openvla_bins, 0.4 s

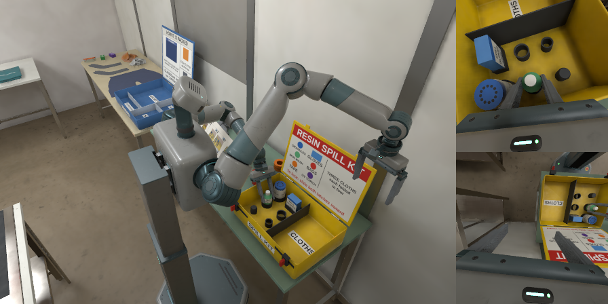R 501 125 1011, 3 78 63, -48 -54 69, 128. L 213 249 1554, 24 95 18, -91 28 -30, 47. Base. Camera 2094, -4 -78 -63

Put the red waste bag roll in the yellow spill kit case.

128 128 128 128 128 128 255 127 124 127 128 128 128 123 128 128 128
